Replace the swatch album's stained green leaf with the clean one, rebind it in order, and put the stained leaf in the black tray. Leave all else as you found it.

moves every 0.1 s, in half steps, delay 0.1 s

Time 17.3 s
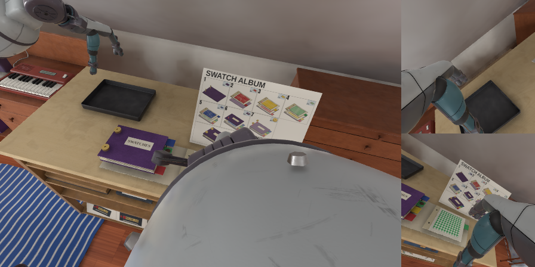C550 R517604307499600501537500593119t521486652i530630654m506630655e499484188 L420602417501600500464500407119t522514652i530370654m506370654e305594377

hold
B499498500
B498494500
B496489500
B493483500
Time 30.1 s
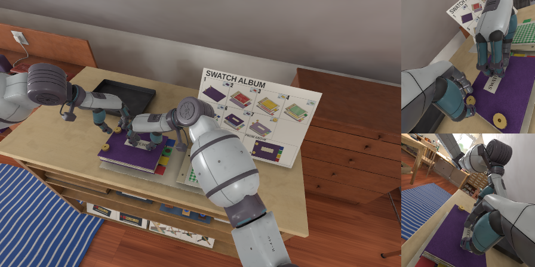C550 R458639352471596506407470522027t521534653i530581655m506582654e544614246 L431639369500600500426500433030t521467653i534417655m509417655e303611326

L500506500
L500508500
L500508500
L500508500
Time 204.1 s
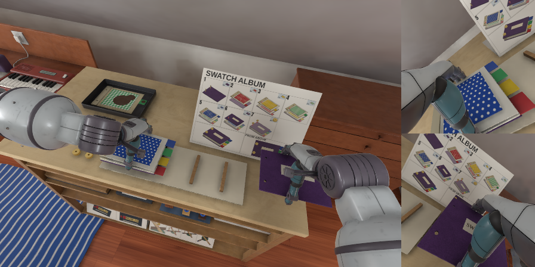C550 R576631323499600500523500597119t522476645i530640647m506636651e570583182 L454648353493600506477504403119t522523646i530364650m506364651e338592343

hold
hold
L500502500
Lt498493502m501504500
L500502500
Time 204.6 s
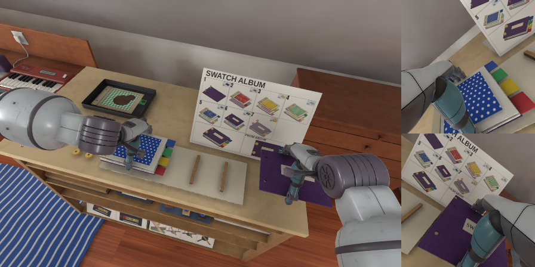C550 R576631322499600500523500597119t522476645i530640647m506636651e570583182 L454648353493600506477504403119t522523646i530364650m506364651e338593343

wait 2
L501502502500500496500e493496500
L499504503499500494500
L498504501499500491500
L497504499498502489500
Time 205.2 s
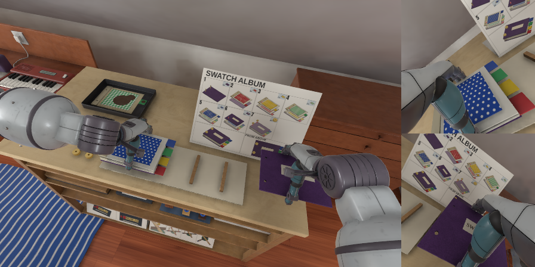C550 R576631322499600500523500597119t522476645i530640647m506636651e570583182 L454649353496600504478504403119t521523646i530364650m506363651e335593343

hold
L500500500501500497500
hold
hold
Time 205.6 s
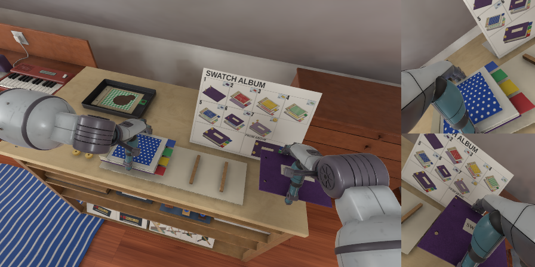C550 R576631322499600500523500597119t522476645i530640647m506636651e570583182 L454649353501600504477504403119t521523646i530364650m506363651e333594342

L500502500t496495501i500509503m500503501
Lt500498500i500503501m500501500
Lt501500500i500499500m500499500
Lt501501499m500499499
Li500500499
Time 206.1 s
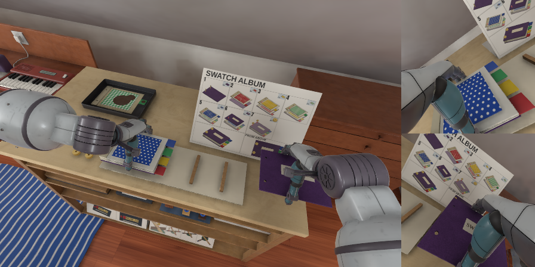C550 R576631323499600500523500597119t522476645i530640647m506636651e570583182 L454650353501600504477504403119t521524646i530362649m506362651e333594342

Lt499501499i500500499m500499499
Lt504504498i500497497m500497497
Lt507508495i500491493m500493494
Lt499508495i500491493m500492494
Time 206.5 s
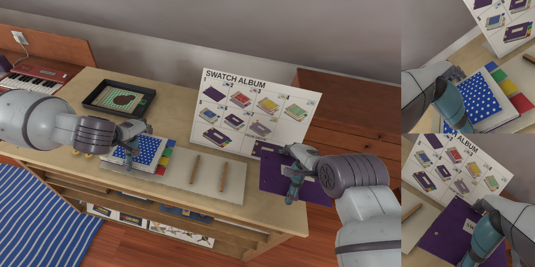C550 R576631323499600500523500597119t522476645i530640647m506636651e570583182 L454650353501600504477504403119t523527644i530360647m506360648e333594342

Lt496504497i500494496
hold
Lm499499499
R496500500 L500496500t500501500
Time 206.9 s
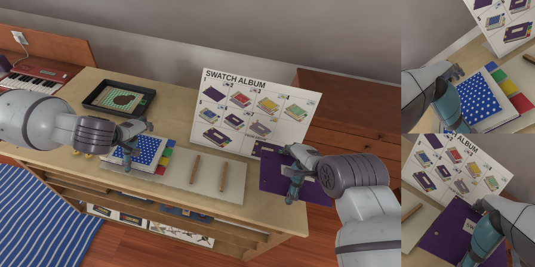C550 R576631323499600500523500597119t522476645i530640647m506636651e570583182 L454650353501600504477504403119t522530642i530353642m506353643e333594342

R480500505 L500480500
R460500511 L496460500m500499500
R432498516 L482440504e482466504
R412498522 L462432507e459460502
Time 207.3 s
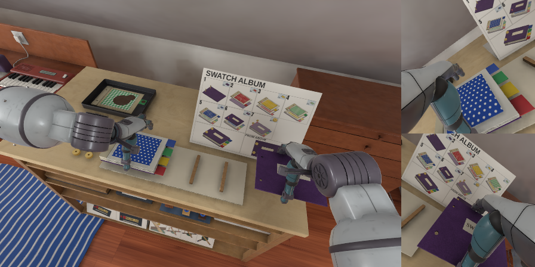C550 R570632324499600500523500597119t522476645i530640647m506636651e570584184 L454644353501600504477504403119t522532641i530353642m506352643e332590343

R400498525 L432452512497500499500e428468491
R397500527 L405480517e403480476
R397500527497500499500 L395492521e390484467
R397502527 L395496521497500502500e390480463
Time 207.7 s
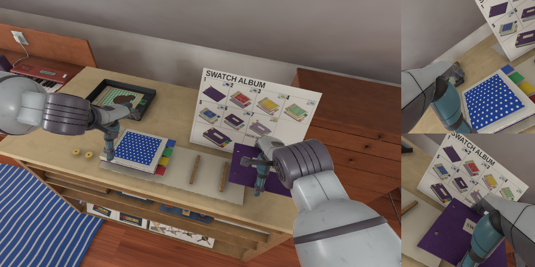C550 R548631330500600500523500597119t522476645i530640647m506636651e569589193 L437635357501600503477504403119t522532641i530353642m506352643e312584339

R398502526 L397498520497500502500
R400498525 L398494519
R397500524e485524566 L396496518497500499500
R397500527e481522571 L397494520e401474439
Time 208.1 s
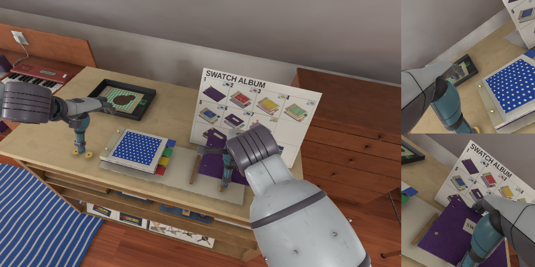C550 R526632335499600500524500597119t522476645i530640647m506636651e566595207 L415634361500600502477502403119t522532641i530353642m506352643e289581328

R397500527499500498500e476526574 L400496517497500499500e410472438
R398500526e472526576 L407496518498500501500e420474439
R397504524e469526578 L429498514
R398504526e465524581 L453496508498500501500
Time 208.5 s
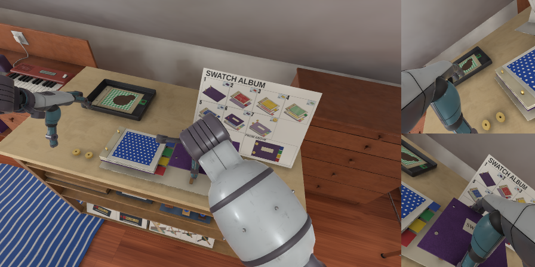C550 R503632341500600500524500597119t522476645i530640647m506636651e560601223 L394633365500600501477501403119t522532641i530353642m506352643e272575315

R400506525e462524578 L479498504
R400508525499498498500e455524580 L494500501
R398512526e452528577
R400518525e448526575
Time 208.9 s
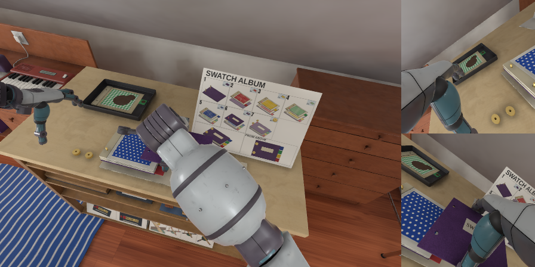C550 R481633347500600499523501597119t522476645i530640647m506636651e551606241 L389633366500600500477500403119t522532641i530353642m506352643e270575313

R403518523e447524571
R411518520e449522562
R431514515e459516547
R454508510e471510530
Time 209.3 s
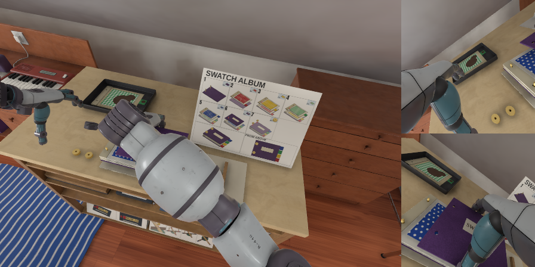C550 R461637352500600499523501597119t522476645i530640647m506636651e540611255 L389633366500600500477500403119t522532641i530353642m506352643e270575313

R479504504e485504514
hold
hold
hold
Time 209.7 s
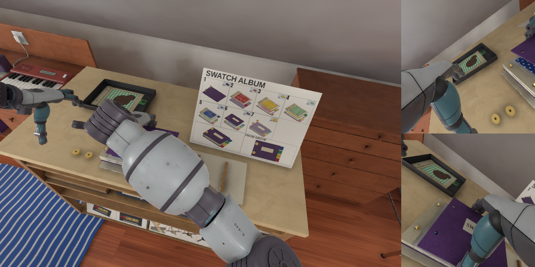C550 R457638352500600499523501597119t522476645i530640647m506636651e538611256 L389633366500600500477500403119t522532641i530353642m506352643e270575313

R486504504502500503500
R472510508501502506500
R461516510501502506500
R458518512503502508500
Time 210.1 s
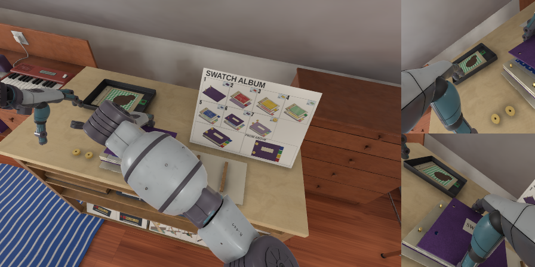C550 R453640354497600500524501597119t522476645i530640647m506636651e535614258 L389633366500600500477500403119t522532641i530353642m506352643e270575313

R468520508
R482518504502500503500
R491510501
hold
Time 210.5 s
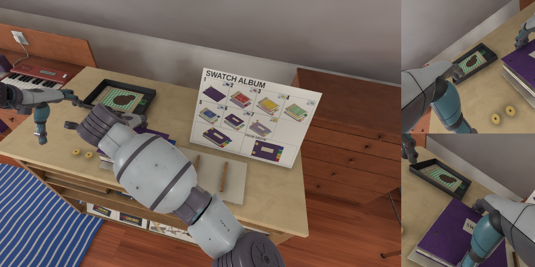C550 R446644355494600501525500597119t522476645i530640647m506636651e532618259 L389633366500600500477500403119t522532641i530353642m506352643e270575313

hold
hold
R501506502497500499500
R503512501497498499500e503496501
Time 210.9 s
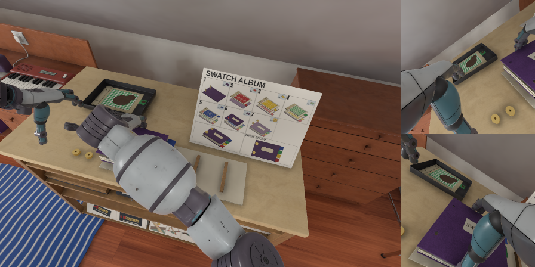C550 R446644356494600501525501597119t522476645i530640647m506636651e532618259 L389633366500600500477500403119t522532641i530353642m506352643e270575313

R502514499
R502512499
R500508500
hold
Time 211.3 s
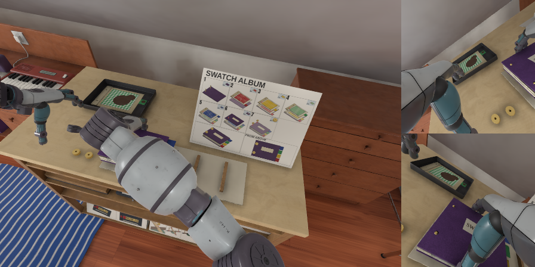C550 R447647356494600500524501597119t522476645i530640647m506636650e532618259 L389633366500600500477500403119t522532641i530353642m506352643e270575313

hold
R500504500500500496500
R498506501499502494500
R498506501499502494500
R498508501499500494500
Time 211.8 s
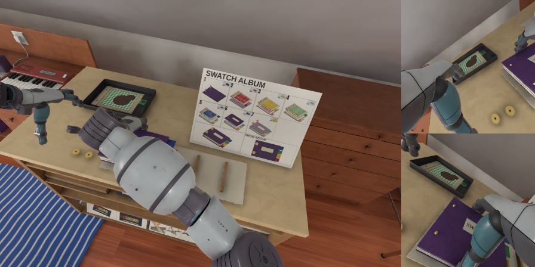C550 R446647356497600500524501597119t522476645i530640647m506636650e531618260 L389632366500600500477500403119t522532641i530353642m506352643e270575313

hold
hold
R500502500
R500496500
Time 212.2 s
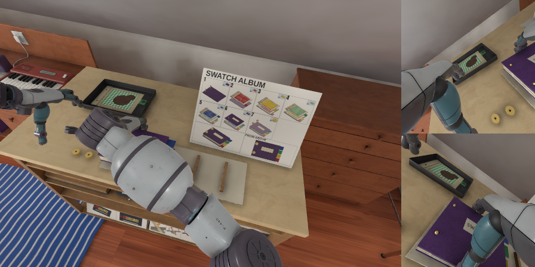C550 R446647356499600500524500597119t522476645i530640647m506636650e531618261 L389633366500600500477500403119t522532641i530353642m506352643e270575313

R497496499499502498500
R496498500
R497506499t500504501m499495501
R500510500
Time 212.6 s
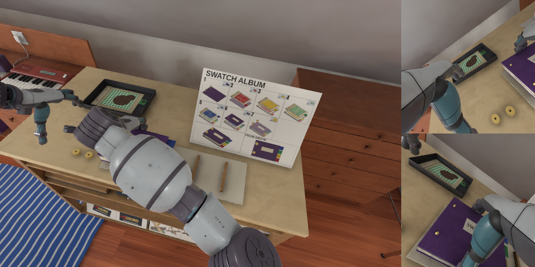C550 R446647356499600500525500597119t522476645i530640647m506636651e531618261 L389633366500600500477500403119t522532641i530353642m506352643e270575313

R500510500
hold
hold
R500502500
R500496500
